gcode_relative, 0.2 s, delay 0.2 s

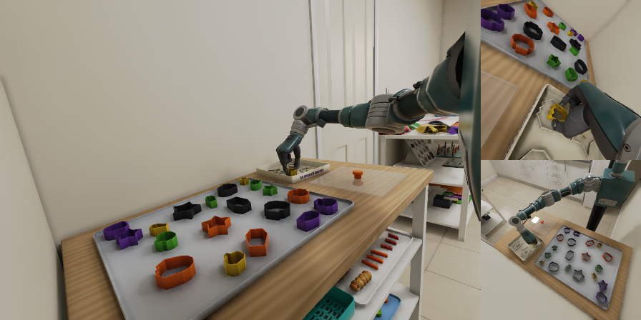R 565 -457 897, -1 0 -100, 35 94 0, 15, tips 15 26 124, 15 67 125, 6 45 63, -10 42 56, -22 42 51. Base. Camera 128 314 1147, 65 -73 -21, -75 -65 -12

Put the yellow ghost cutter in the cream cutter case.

G91 G1 X0.0 Y-0.1 Z-3.0 A0.0 B0.0 C0.0 S0.2
